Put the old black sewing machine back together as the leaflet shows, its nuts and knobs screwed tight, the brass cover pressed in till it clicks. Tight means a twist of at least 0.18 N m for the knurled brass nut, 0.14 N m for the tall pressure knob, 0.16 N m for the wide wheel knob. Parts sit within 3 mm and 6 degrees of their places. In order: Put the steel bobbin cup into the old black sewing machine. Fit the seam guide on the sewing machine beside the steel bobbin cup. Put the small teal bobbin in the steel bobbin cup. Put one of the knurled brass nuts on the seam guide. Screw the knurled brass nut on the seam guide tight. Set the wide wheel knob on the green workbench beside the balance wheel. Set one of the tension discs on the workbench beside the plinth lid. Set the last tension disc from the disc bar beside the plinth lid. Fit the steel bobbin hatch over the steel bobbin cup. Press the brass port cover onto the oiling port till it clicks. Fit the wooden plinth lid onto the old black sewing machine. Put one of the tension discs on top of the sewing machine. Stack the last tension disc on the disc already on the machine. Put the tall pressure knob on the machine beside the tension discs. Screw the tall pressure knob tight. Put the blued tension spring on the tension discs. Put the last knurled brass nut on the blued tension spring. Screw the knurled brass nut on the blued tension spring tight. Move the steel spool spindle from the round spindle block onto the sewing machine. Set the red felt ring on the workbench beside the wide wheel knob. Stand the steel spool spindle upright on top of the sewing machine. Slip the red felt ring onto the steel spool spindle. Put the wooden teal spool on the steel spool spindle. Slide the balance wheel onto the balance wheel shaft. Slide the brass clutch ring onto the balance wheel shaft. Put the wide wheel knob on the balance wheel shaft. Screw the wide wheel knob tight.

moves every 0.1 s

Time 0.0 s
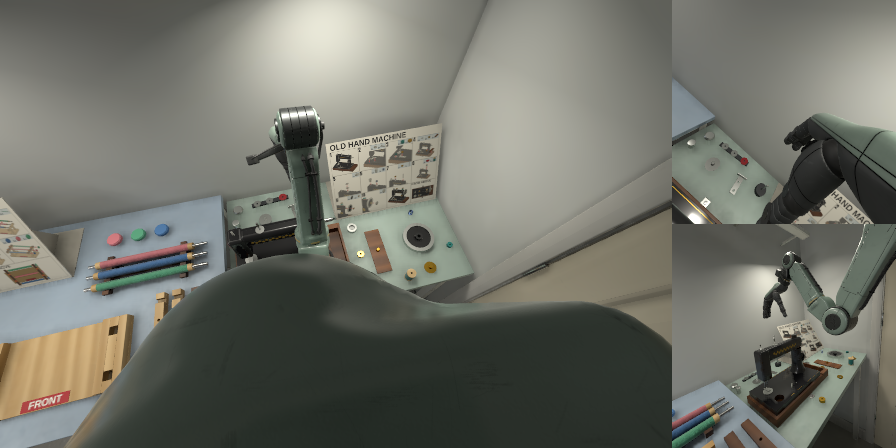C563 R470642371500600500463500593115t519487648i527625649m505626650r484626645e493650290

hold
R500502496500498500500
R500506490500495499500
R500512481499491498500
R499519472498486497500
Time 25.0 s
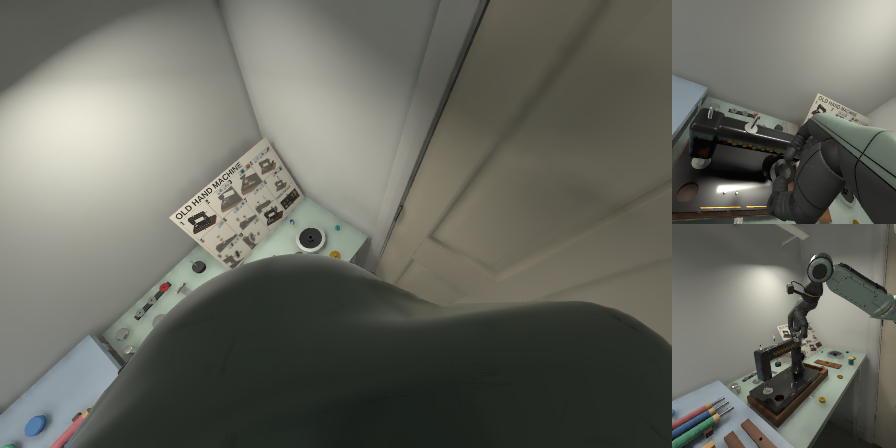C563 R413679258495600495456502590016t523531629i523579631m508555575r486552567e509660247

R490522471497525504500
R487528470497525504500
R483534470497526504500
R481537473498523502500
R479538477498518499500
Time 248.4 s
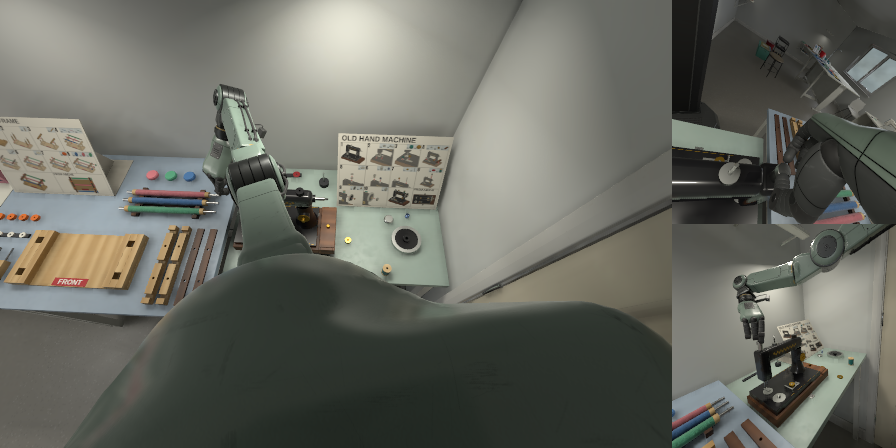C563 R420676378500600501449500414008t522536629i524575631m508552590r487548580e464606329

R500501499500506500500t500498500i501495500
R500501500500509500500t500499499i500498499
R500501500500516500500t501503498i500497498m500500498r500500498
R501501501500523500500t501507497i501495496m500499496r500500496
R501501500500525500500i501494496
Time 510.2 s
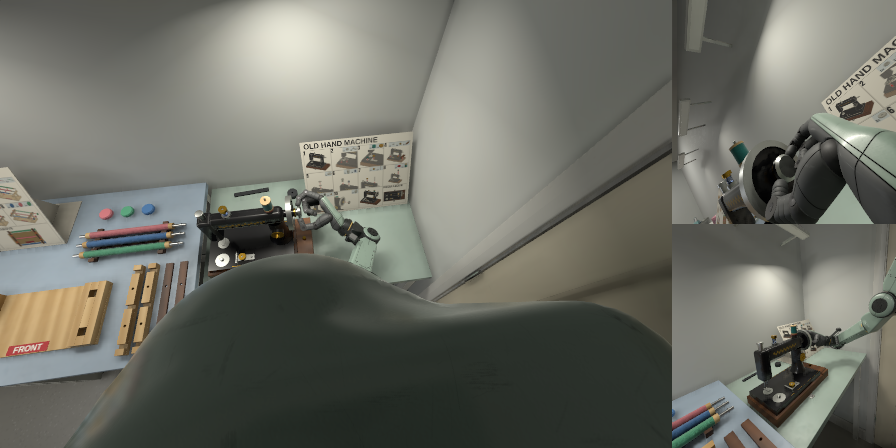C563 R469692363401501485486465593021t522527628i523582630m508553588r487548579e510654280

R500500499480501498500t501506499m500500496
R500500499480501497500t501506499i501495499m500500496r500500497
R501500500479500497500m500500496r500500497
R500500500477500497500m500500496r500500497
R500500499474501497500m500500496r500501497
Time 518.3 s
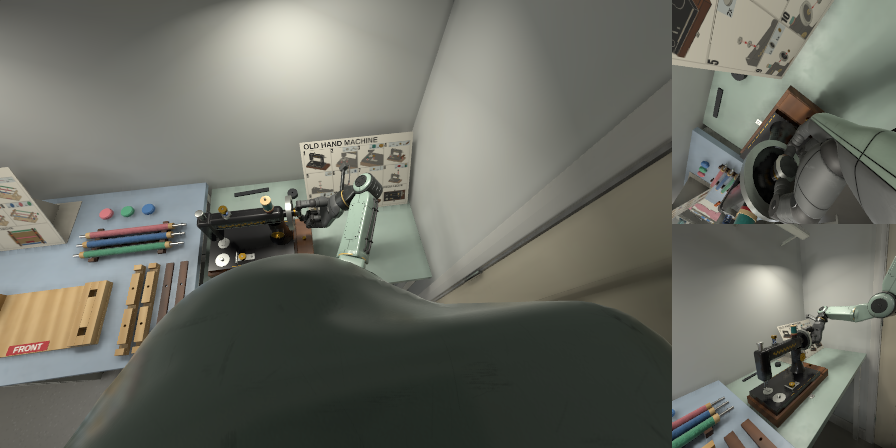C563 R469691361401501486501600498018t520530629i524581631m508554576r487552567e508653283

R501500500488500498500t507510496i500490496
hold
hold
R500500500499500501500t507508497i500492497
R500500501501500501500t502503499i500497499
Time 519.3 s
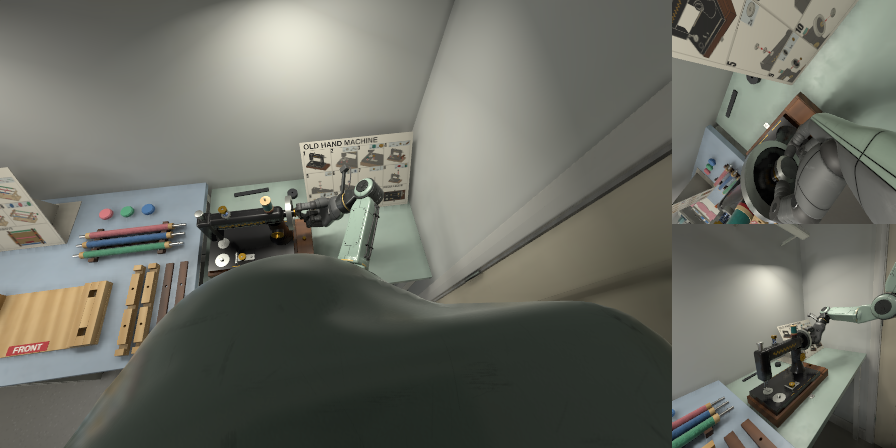C563 R469691362401501485497598521021t518528630i524583631m508554576r487552567e507656276

R501500498513501502500t501494499i499506500m500499504r500499503
R500500500t503495499m500499507r500499506
Rt503499499i499502499m500500507r500499506
Rm500500507r500499506
R500500499t501501500m500500507r500498505
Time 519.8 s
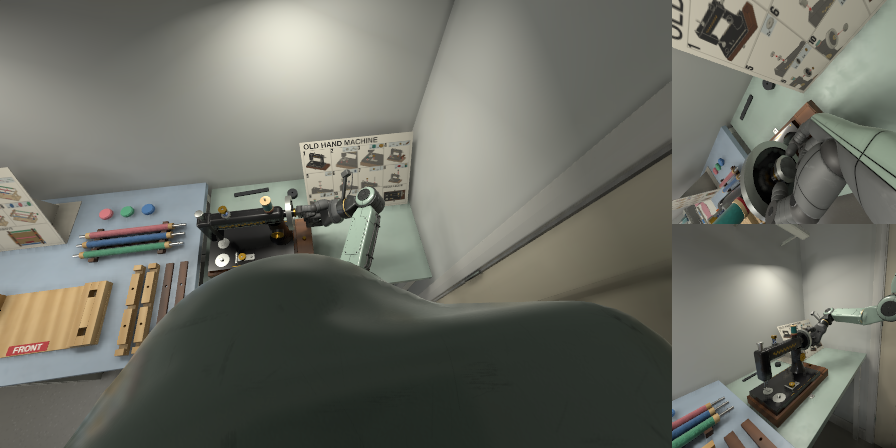C563 R469691361401501485496595532028t521524629i523588630m508553584r487550575e506657273

Rr500498505
R500500498t501500500
hold
hold
R500500501t500501500m500500501
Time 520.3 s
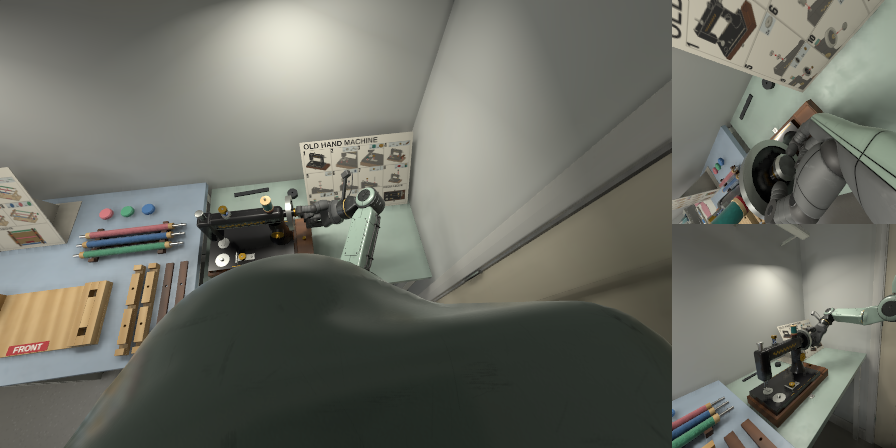C563 R469692361401501486496595532027t522524629i523588630m508553589r487548580e506657272

R500500501499500501500t501504500i500496500
R500500501498500501500t500505500i500495500
R500500501497500500500t500505500i500495500
R500500500496500499500t500499500i500495500
R500500500495500499500i500495500
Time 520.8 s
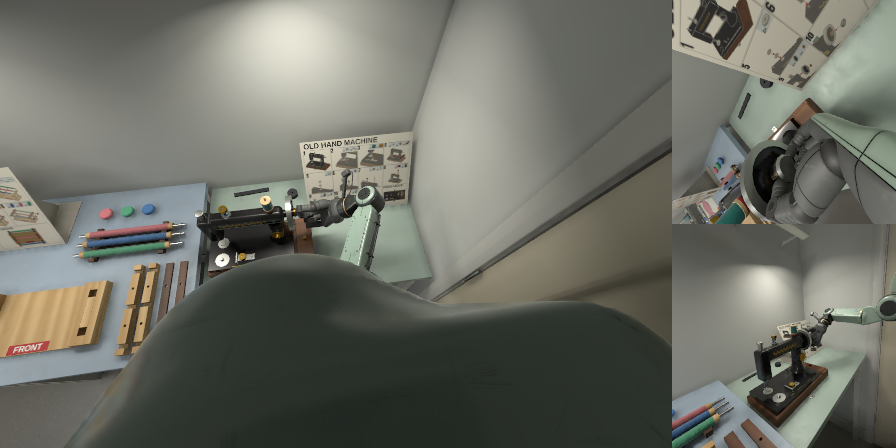C563 R469691361401500486496596528021t522527629i523582630m508553590r487548580e507656274

R500499500490500498500t501503499i501498499m500500499r500500499
R500499500486500498500t501508498i501495498m500499496r500500497
R500499500490500499500t501511497i501492496r500500496
Rt501509497m500500496r500500496
Rt502510497i502490497m500500496r500500497
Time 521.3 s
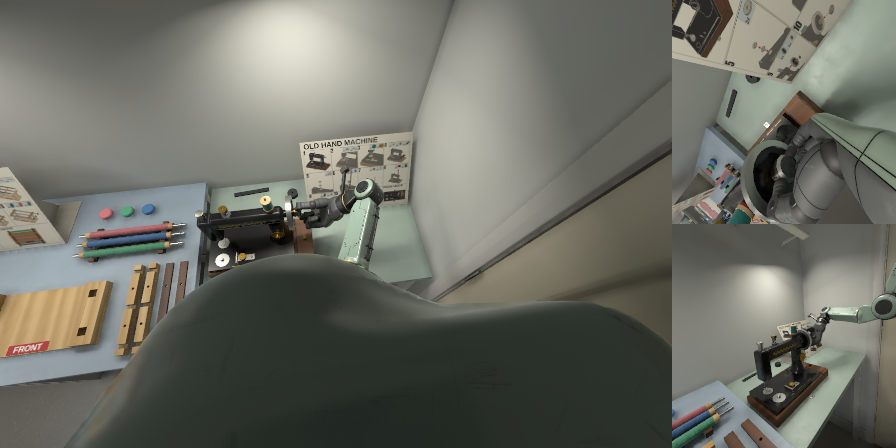C563 R469691361401500486498599512018t521529628i523581630m508552586r487548576e507655278

Rm500500496r500500497
R501500500499500500500m500500496r500500497
R501500500492500499500m500500496r500501497
R501500500485500498500m500500496r500501497
R501500500482499498500
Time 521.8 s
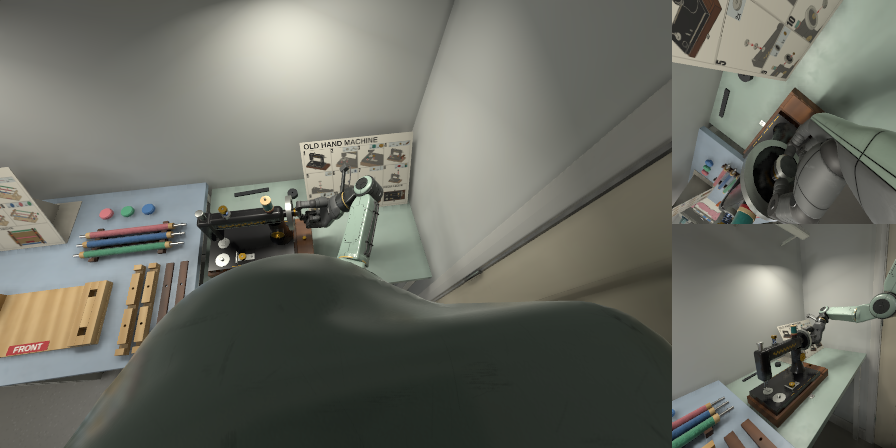C563 R469691362401500486500600501017t520530629i524581630m508552579r487549571e508654281

R501500500483499498500i500490496m500501498r500501498
R501500499489500498500
R501500499495500499500t506509496m500501498r500501498
hold
Rt507509496m500501499r499502499
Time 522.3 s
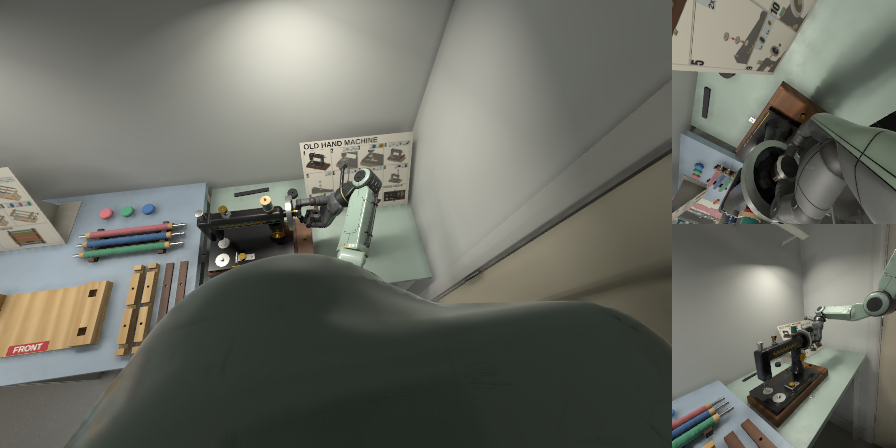C563 R469691362401500486502599486018t518530629i524581630m508554575r486551567e508652286

Rt506507497i501492497r500501500
R501500499498500500500t502502499i500497499
Rt500499500i499500500m500499501r501499500
Ri499500500r500499500
R503500500t500499500i500500499
R510500502t500499500i500501500
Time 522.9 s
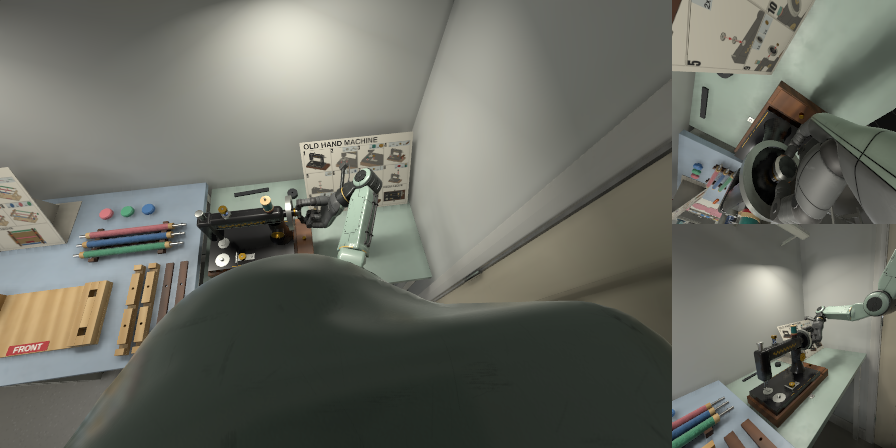C563 R470691361401500486502599485021t517528630i523583631m508553576r487551568e508652286

R519500505500500501500t500497499i500502499
R530501513501499502500t501493499i499507500m500500504r500499504
R536501521501498502500t500492506i498509505m500500507r500499506
R530500527500499500500t501491512i497510511m500500507r500499506
R519500528499501498500t501491515i498508514m500500507r500499507
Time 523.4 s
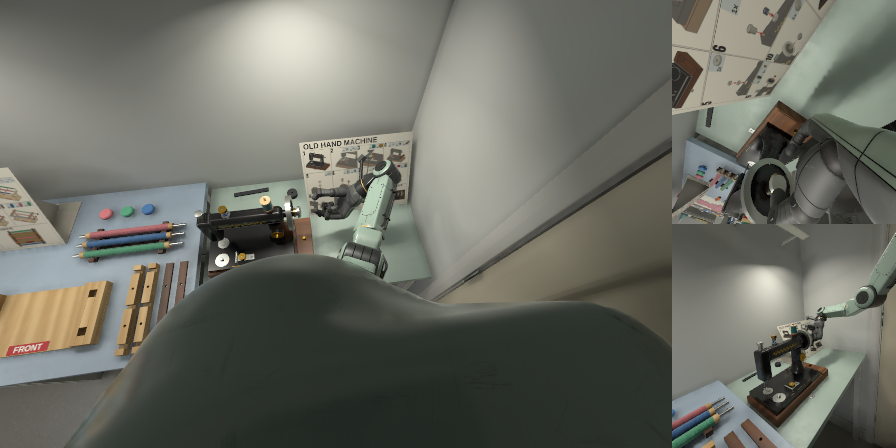C563 R485691371401498484500599485038t518517638i520596639m508553584r487549574e516644299

R509500520t502493513i499507513m500500506r500499506
R504500510500501498500t501496507
R502499504r500500502
R501499501m500500501
hold
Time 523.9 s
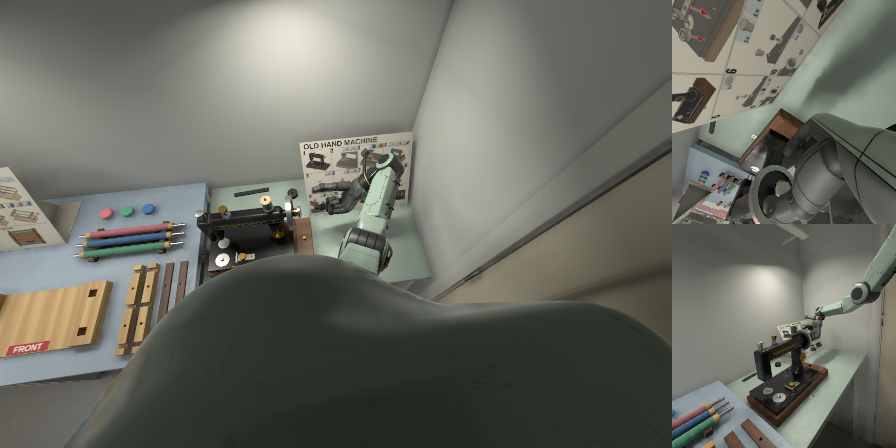C563 R487691376401500485502599485046t519512648i520601650m508553589r487549580e519639306

hold
hold
hold
R499500500
R499500501
hold
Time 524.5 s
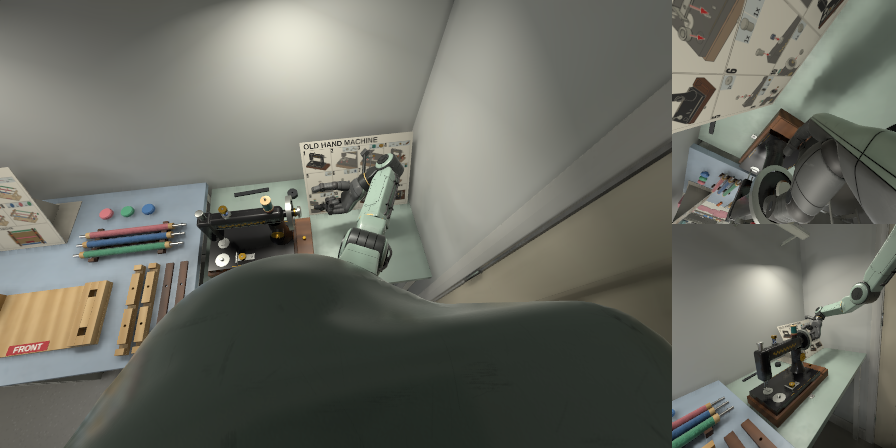C563 R487691376401500486502599485046t519511648i520601650m508553589r487549580e519639306

hold
hold
hold
hold
hold
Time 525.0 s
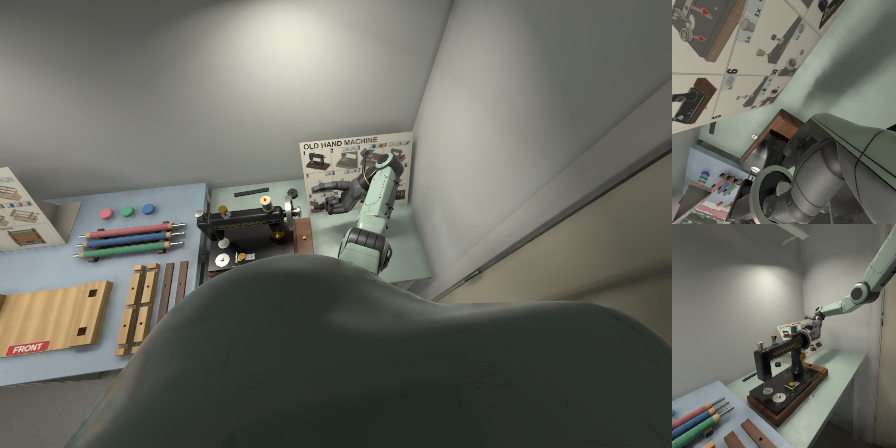C563 R487691376401500486502599485046t519511648i520601650m508553589r487549580e519639306

hold
hold
hold
hold
hold
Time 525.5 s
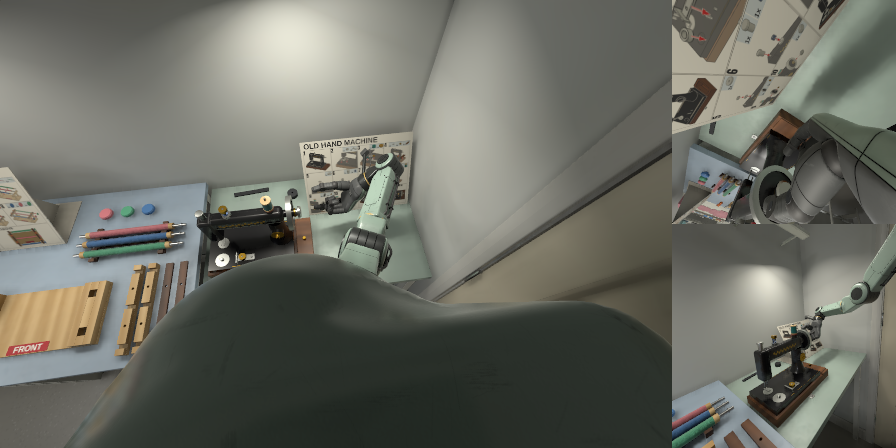C563 R487691376401500486502599485046t519511648i520601650m508553589r487549580e519639306

done
